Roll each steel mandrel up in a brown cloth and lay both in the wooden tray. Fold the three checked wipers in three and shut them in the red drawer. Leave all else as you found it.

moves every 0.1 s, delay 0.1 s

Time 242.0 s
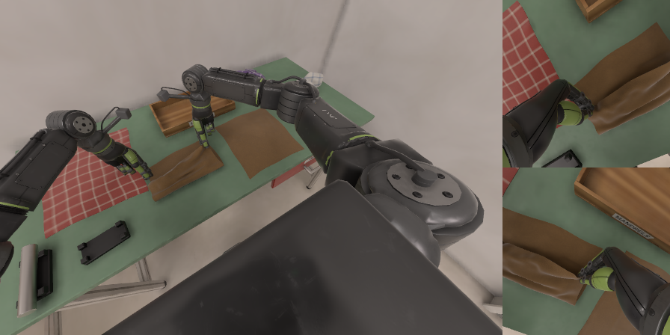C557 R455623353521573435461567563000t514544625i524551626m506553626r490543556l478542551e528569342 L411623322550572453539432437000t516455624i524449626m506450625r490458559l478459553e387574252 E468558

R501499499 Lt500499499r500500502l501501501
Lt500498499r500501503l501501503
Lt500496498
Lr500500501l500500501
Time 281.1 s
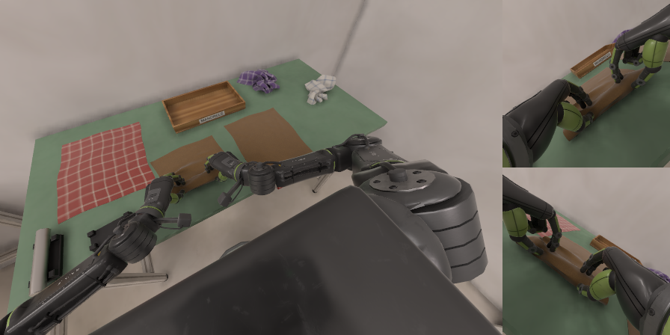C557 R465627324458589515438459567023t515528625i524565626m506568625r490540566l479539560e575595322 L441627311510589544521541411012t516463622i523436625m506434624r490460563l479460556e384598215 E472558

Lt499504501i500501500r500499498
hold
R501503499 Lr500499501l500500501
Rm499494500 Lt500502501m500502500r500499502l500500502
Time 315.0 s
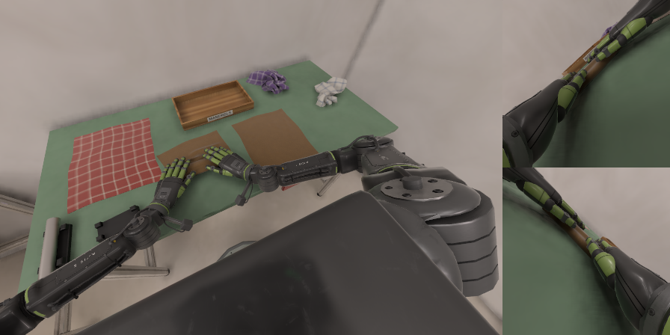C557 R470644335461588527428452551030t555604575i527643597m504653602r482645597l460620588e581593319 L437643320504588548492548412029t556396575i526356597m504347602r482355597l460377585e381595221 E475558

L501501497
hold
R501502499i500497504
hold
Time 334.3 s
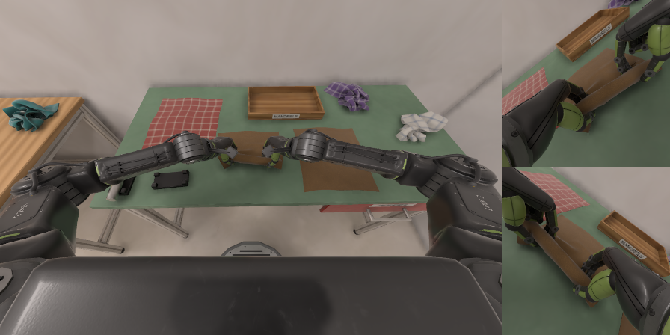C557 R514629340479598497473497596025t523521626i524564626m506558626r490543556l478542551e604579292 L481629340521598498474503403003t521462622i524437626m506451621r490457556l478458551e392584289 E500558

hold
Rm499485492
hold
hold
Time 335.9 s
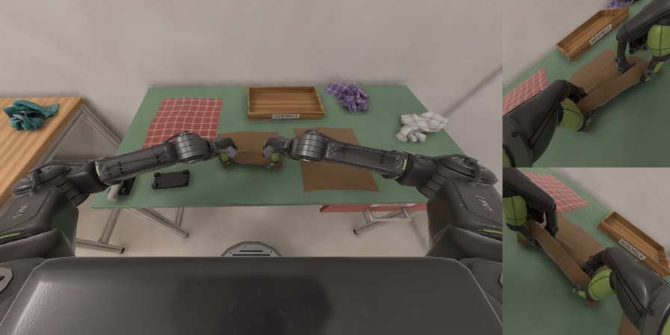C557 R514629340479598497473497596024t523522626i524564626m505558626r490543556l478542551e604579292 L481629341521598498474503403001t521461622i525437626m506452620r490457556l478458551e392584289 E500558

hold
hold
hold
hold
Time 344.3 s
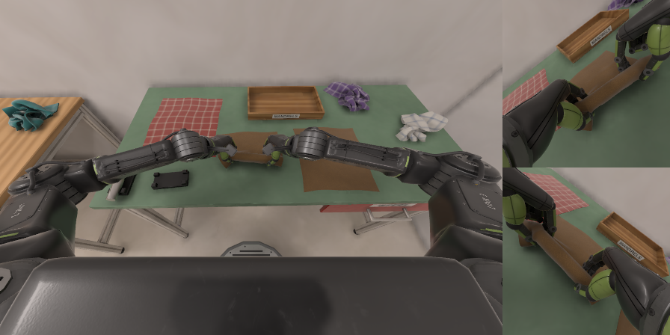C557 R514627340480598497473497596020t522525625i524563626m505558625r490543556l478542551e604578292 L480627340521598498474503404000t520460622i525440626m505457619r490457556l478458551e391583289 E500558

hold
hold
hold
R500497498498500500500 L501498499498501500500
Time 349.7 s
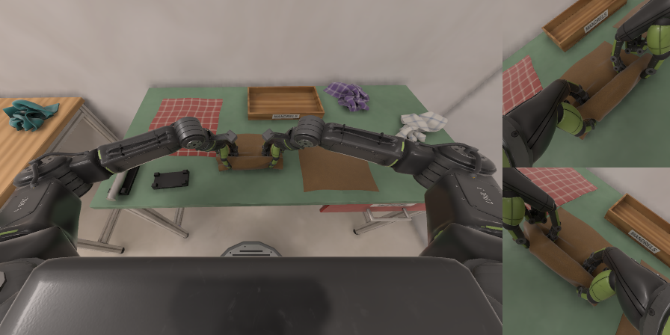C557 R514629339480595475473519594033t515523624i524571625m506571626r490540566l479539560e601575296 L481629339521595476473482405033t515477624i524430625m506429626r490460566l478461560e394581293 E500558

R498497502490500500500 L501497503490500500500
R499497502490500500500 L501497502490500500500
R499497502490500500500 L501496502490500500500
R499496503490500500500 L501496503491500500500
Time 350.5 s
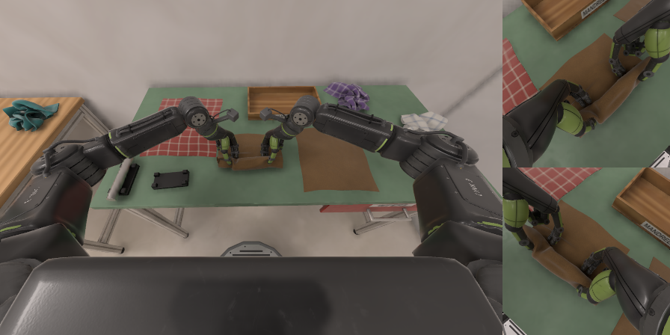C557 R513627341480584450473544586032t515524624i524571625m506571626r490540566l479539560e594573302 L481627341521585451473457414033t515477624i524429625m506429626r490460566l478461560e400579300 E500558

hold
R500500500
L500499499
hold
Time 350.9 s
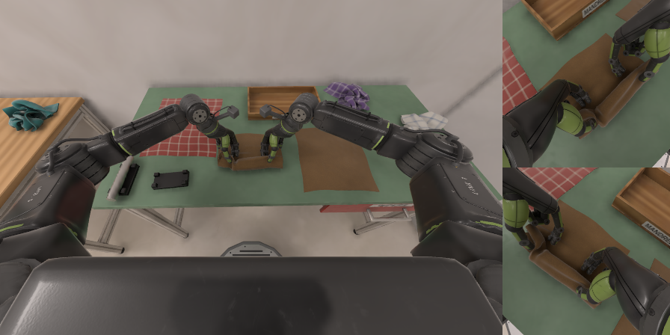C557 R513628343480584449473545585033t515523624i524571625m506571626r490540566l479539560e593574302 L481627343521584450473456415033t515477624i524429625m506429626r490460566l478461560e402579300 E500558

hold
R500499501501500500500 L500498501501500500500
R500498503503500500500e500495502 L500498504503500500500
R500497505504500500500e501496501 L500497505504500500500
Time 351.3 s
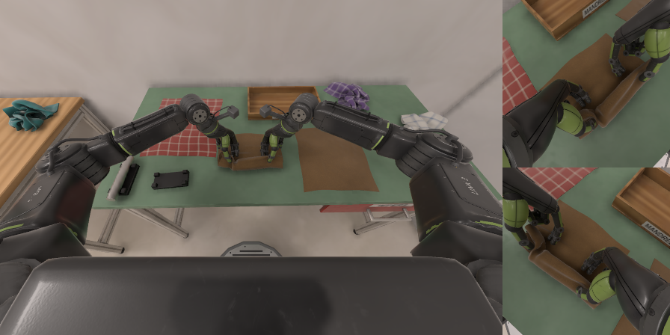C557 R513628343480584449473545585034t515523624i524571625m506571626r490540566l479539560e593574303 L481627343521584450473456414033t515477624i524429625m506429626r490460566l478461560e402579300 E500558

R500497505505500500500 L500497505504500500500e500496502
R500497505505500500500 L500497505505500500500
R500497504505500500500 L500497505506500500500
R500497505506500500500 L500498504506500500500
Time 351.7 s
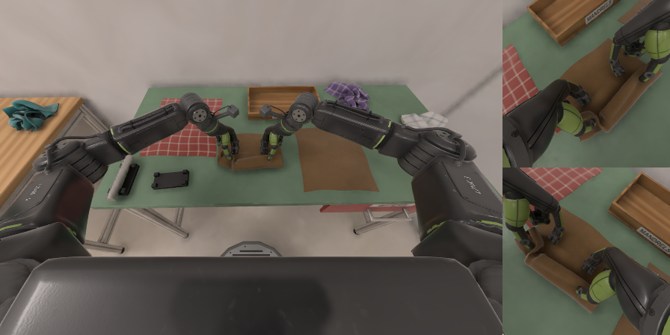C557 R513627346480587455473539588034t515523624i524571625m506571626r490540566l479539560e594572303 L481627346521587456473462412033t515477624i524429625m506429626r490460566l478461560e401577300 E500558

R500498505506500500500 L500498504505500500500
R500498504506500500500 L500498504506499500500
R500498504506500500500 L500498504506499500500
L500498502504500500500
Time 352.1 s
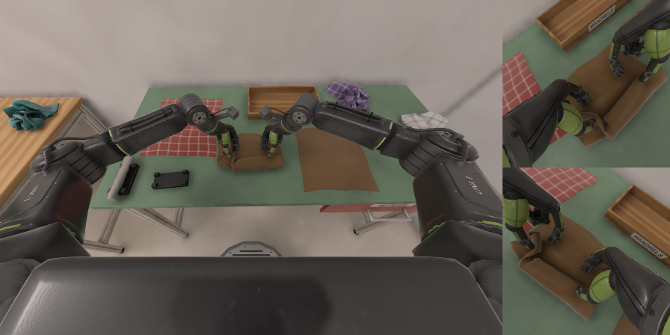C557 R513627348480590462473532591034t515523624i524571625m506571626r490540566l479539560e594572302 L481626349521590462473468409033t515477624i524429625m506429626r490460566l478461560e400577300 E500558

R500499500
hold
hold
R500492499501500500500 L500493498
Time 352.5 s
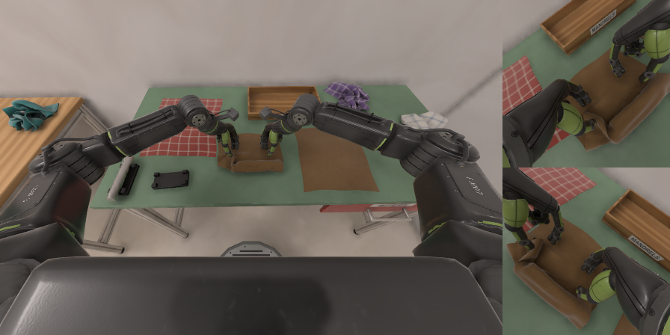C557 R513627349480592465473529592034t515523624i524571625m506571626r490540566l479539560e595572302 L481626350521592467473473408033t515477624i524429625m506429626r490460566l478461560e400578300 E500558

R501485498 L499487498
R502481498 L498483498
R503480498 L497482497500501500500
R506480498500499500500 L494482497500502501500
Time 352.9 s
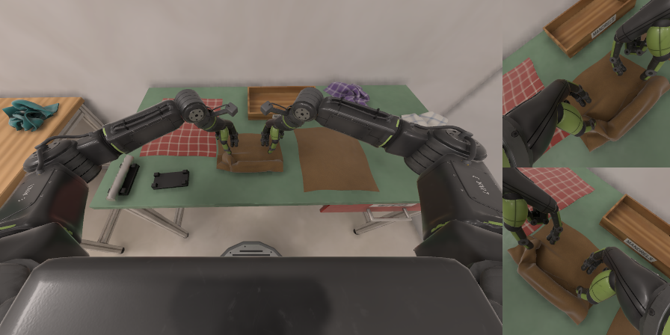C557 R513622349480592466473528592034t515523624i524571625m506571626r490540566l479539560e596570302 L481622350521592467473473408033t515477624i524429625m506429626r490460566l478461560e399576300 E500558

R510481499500498499500 L490483498
R514483499500498499500 L485483499500502501500
R516485499500498499500 L482485499500502501500
R517488499500498499500 L481487499
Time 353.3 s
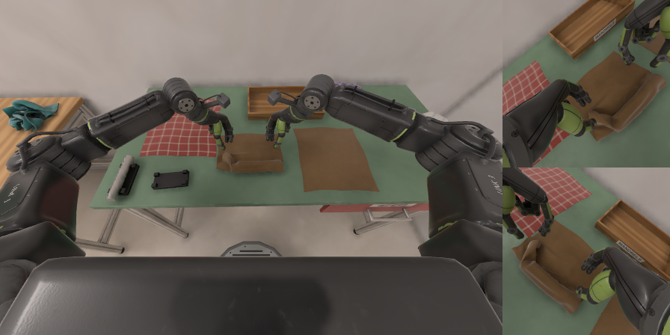C557 R518613349481592466471528592034t515523624i524571625m506571626r490540566l479539560e599567301 L475614349519592467471473408033t515477624i524429625m506429626r490460566l478461560e396572299 E500558

R516491499 L483490499500501501500
R510494499 L490493500
L497497500500501500500
hold
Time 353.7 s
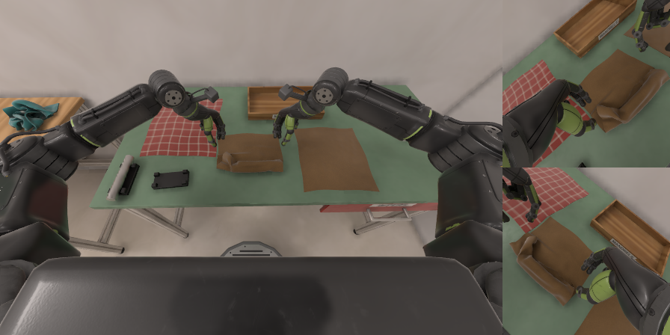C557 R523611349483592466470528591034t515523624i524571625m506571626r490540566l479539560e602565299 L470611349517593467470473409033t515477624i524429625m506429626r490460566l478461560e392570297 E500558

hold
hold
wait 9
E498500
E481500
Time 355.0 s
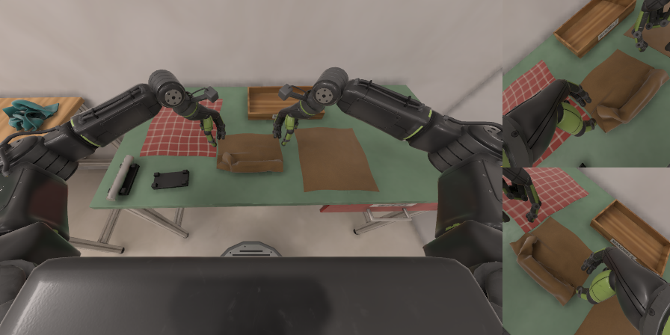C557 R523611349483592466470528591034t515523624i524571625m506571626r490540566l479539560e602565299 L470611349517593466470473409033t515477624i524429625m506429626r490460566l478461560e392570297 E500558

E453500
E425500
E412500
E422500
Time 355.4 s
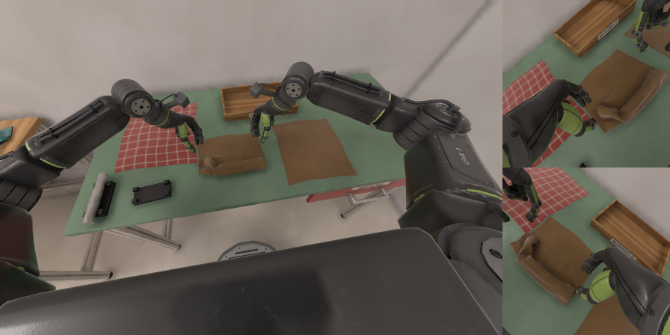C557 R499611352490592463452528583034t515523624i524571625m506571626r490540566l479539560e587565319 L446611341524593471489473404033t515477624i524429625m506429626r490460566l478461560e382570274 E488558

E449500
hold
hold
hold
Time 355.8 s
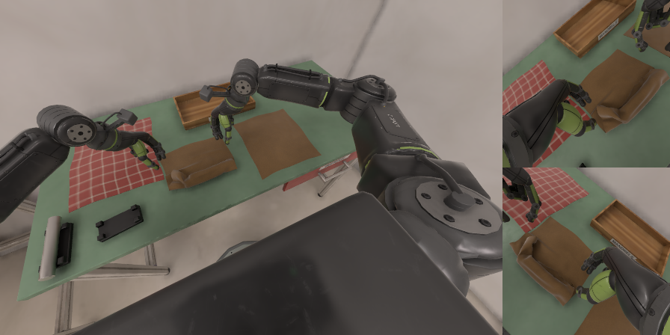C557 R473611349499592462434528570034t515523624i524571625m506571626r490540566l479539560e566565337 L424611327530593477511473404033t515477624i524429625m506429626r490460566l478461560e376570247 E475558

hold
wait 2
R502499496504499501500e503496500 L505499496503501503500
R503500492508497502500 L509500493507502505500
R505500488511497502500 L511500491509503507500
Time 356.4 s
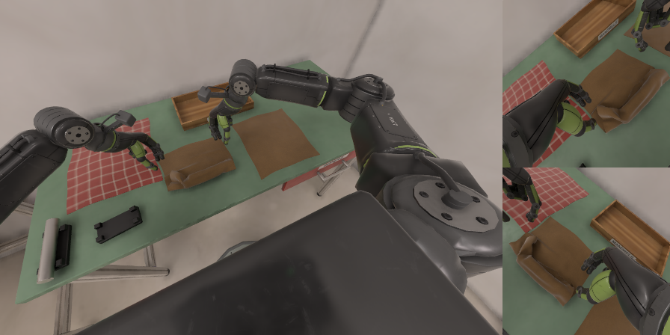C557 R473611349499593464433526570034t515523624i524571625m506571626r490540566l479539560e566564337 L424611326528593478511474404033t515477624i524429625m506429626r490460566l478461560e376570246 E475558

R505501486512497502500 L512500491509503508500e497499494
R505501486513496503500 L513501490510504508500
R504501486514496503500 L514501490511504509500
R505501486514496503500 L514502490511504509500
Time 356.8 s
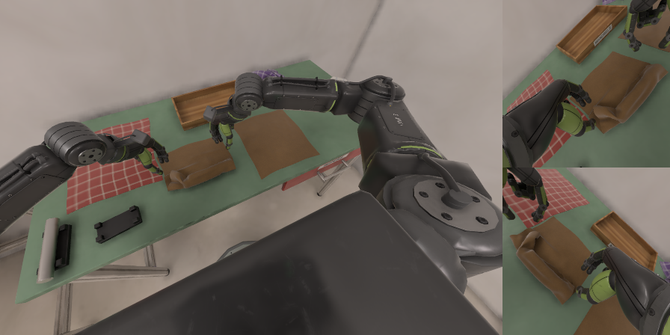C557 R474611344497598481429511569034t515523624i524571625m506571626r490540566l479539560e571564336 L429611323517598491508490401033t515477624i524429625m506429626r490460566l478461560e374570243 E475558

R505502485514496503500 L513501490511504509500
R505502486513496502500 L513502490510504508500
R504501487512497502500 L513501490510504508500
R504501488511497502500 L511501491509503507500
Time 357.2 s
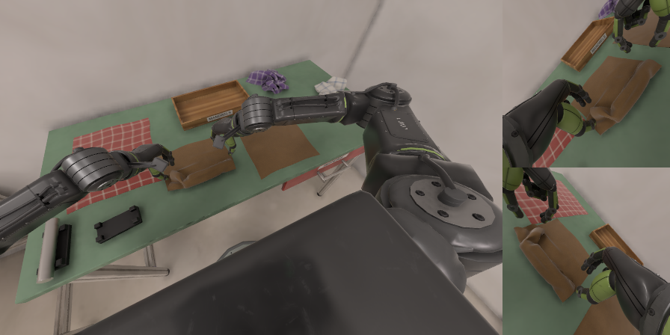C557 R476612339493600501425494566034t515523624i524571625m506571626r490540566l479539560e575567334 L434612320503600507503507400033t515477624i524429625m506429626r490460566l478461560e375573241 E475558

R504501490509497502500 L509501493507503506500
R502500494505498501500 L506500496504502503500
hold
hold
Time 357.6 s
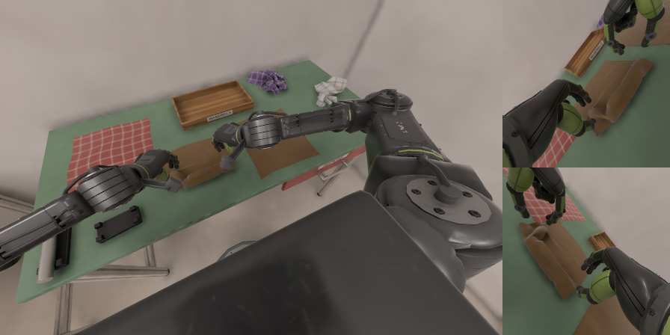C557 R477613336490599514423483561034t515523624i524571625m506571626r490540566l479539560e577569332 L437613318496598518498517402033t515477624i524429625m506429626r490460566l478461560e375576240 E475558

hold
hold
hold
Lt504498501i500496501
Lt529484498i501476500m500488502r500500505l501500501
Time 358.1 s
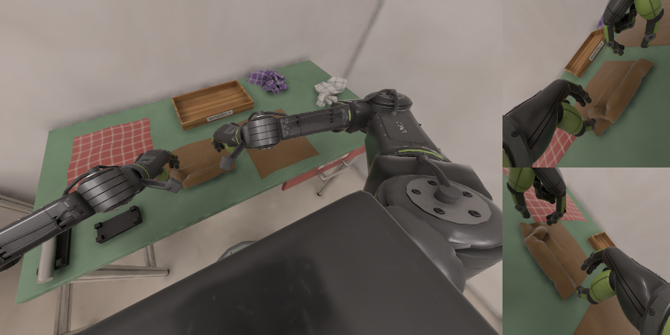C557 R477613336490599514423484561034t515523624i524571625m506571626r490540566l479539560e577569332 L437613318496598517498517402033t515477624i524429625m506429626r490460566l478461560e375576240 E475558

Lt548465485i502454492m500465503r499493532l500500514
Lt545447468i502445480m499438490r494453553l492478540
Lt518441457i501455474m498441480r494408532l481437536
Lt492452462i500476482m498458476r494410499l480420507
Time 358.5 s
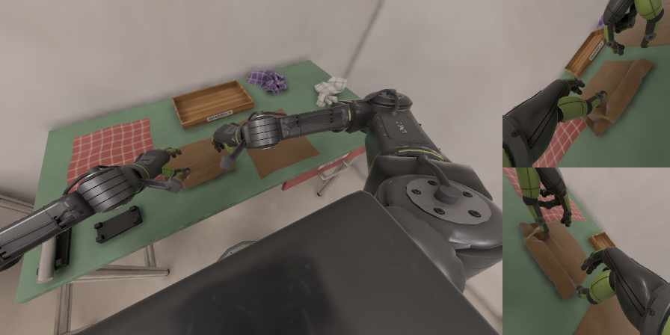C557 R477613336490599514423484561034t515523624i524571625m506571626r490540566l479539560e577569332 L437613318496598517498517402042t569434603i526375613m506377624r488434616l476451592e375576240 E475558

Lt488474479i500489490m499481485r497449481l486444486
Lt494491492i501495495m500491492l498480487
Lt495496499r499492492l502493493
Rt504502501i500504500
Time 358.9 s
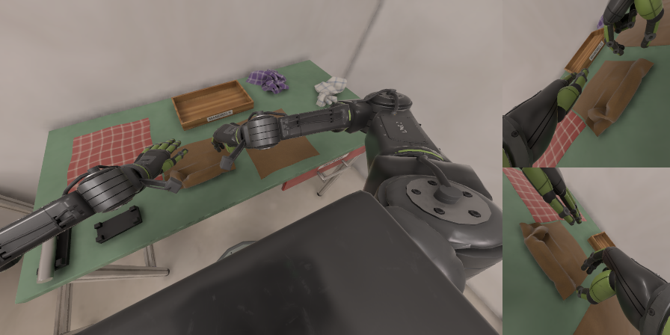C557 R477613336490599513423484561034t515523624i524571625m506571626r490540566l479539560e577569332 L437613318496598517498517402031t560398573i527357598m504347603r483361603l459382589e375576240 E475558

Rt528516498i501518500m500512503r500499505l500500501 Lt496499502m500499498r500496496
Rt547535485i503547491m500542501r498509534l500500514 Lt498500501
Rt545553468i502556480m499562490r494552553l493522540 Lt501501500r500499499
Rt519559457i501545477m498558480r493596529l481565536 Lt498499500m500499498
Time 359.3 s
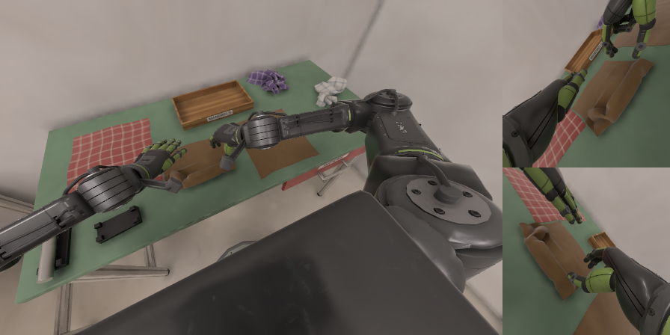C557 R477613336490599513423484561042t555546617i526606622m506601629r490542591l479538570e577569332 L437613318496598517498517402029t556396574i527356597m504348604r482356598l460377585e375576240 E475558

Rt493549462i500526480m498538477r495587499l479576511 Lt498499500m500498497
Rt485527479m499518485r499546482l485557485
Rt492508495i500505494m500508492r500513490l498520488 Lt501500500
Rt495502501m500503496r500508492l502508492 Lm500497497
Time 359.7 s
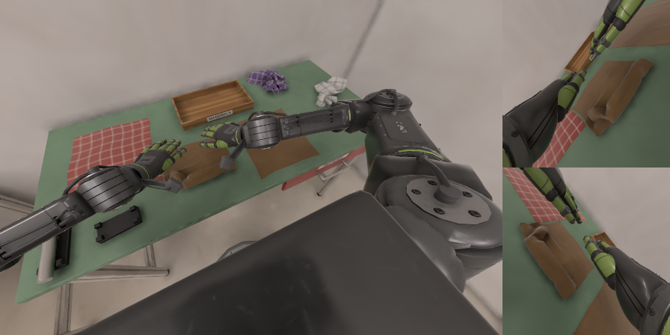C557 R477613336490599513423484561029t559603574i526642598m505651605r483638605l457617591e577569332 L437613318496598517498517402028t555396574i527356597m504349605r482355597l460377585e375576240 E475558

R501505497501500502500r499506493l502505495 L502504497502500500500
R502514494503499505500m500501499l501504496 L504514495506501499500t501500500m500497496
R503522491505498508500 L507522493509502499500t500500501m500498497
R503527489506497510500t501500499 L509526492511503498500m500500499
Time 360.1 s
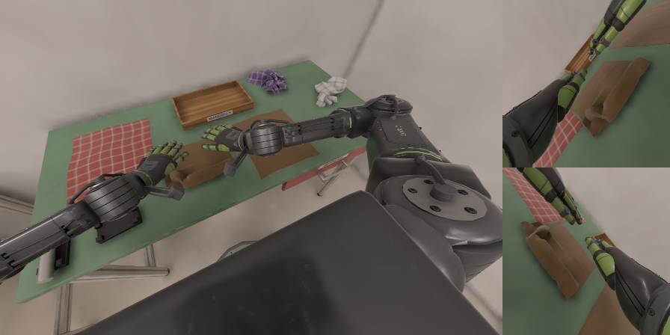C557 R477617335485597516423478560030t556603575i526643596m505654602r482644598l460623585e578571331 L438617317497597523497523403030t557396574i527356597m504346602r482355597l460377585e376578238 E475558

R503530488506497510500t500500499e515521482 L510528491512503498500t501500500m500501501e504520476
R503530488506497510500t499500500e514521481 L509530491512503498500t499500500
R502528489506497510500e513522480 L509528491511503498500
R502526490505498509500e511520482 L508525492510503498500
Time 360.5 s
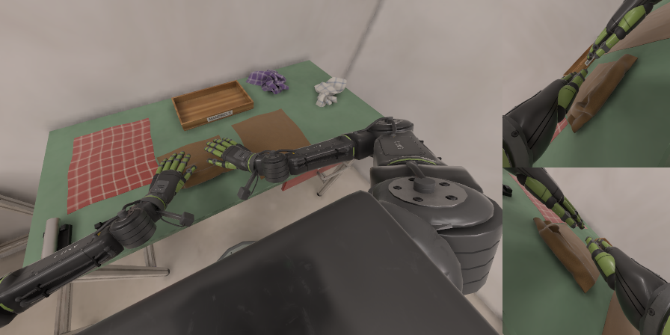C557 R478628331471593523425463555030t556604574i526643596m505654602r482644597l460623585e585581323 L442628315501593538494538407030t557397574i527356597m504346602r482355597l460377585e377588228 E475558

R502518493503498507500 L505517494507502499500t500499500
R502508496502499503500 L502507497t499499500
L501500500501500500500t501500500
L501499500
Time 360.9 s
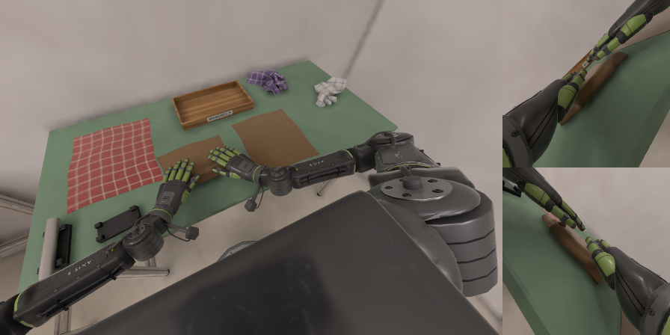C557 R478636328462589527427453550030t556603575i526643596m505654602r482644597l460623585e588587318 L444636313504588547492547412029t556396575i527356597m504347602r482355597l460377585e380593222 E475558

Lt499500500
Lt499500500
R500500499 L500500499
R500502499 L500502499
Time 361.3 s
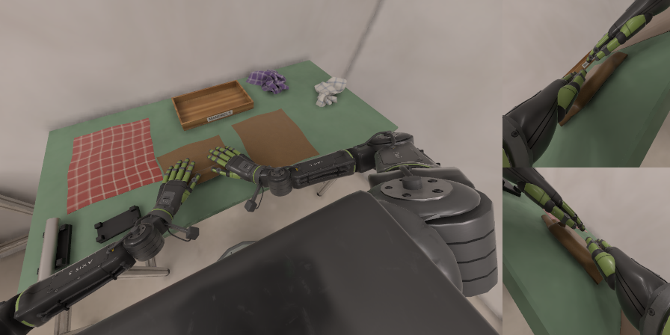C557 R478636328462589527427453550030t556603575i526643596m505654602r482644597l460623585e588587317 L444636313504588547492547412029t555396575i527356597m504347602r482355597l460377585e380593222 E475558

R500504500 L500504499
R500505500 L500505499
R500506499 L500506499
R501507499 L500506499
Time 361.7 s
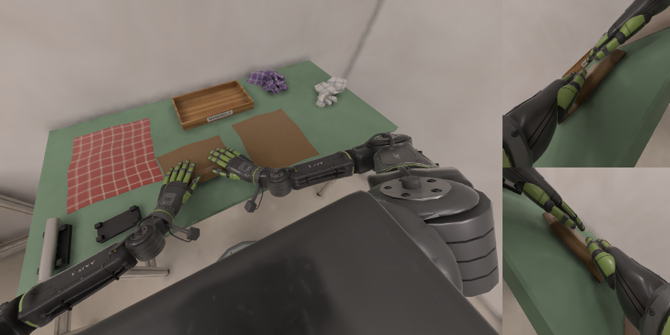C557 R478638328462589527427454550030t556603575i526643596m505654602r482644597l460623585e588588317 L444638313504588547492547412030t555396575i527356597m504347602r482355597l460377585e380594221 E475558

R501507499 L500506499
R500507499 L501507499
R500507499 L501507499
R500507499 L500505499
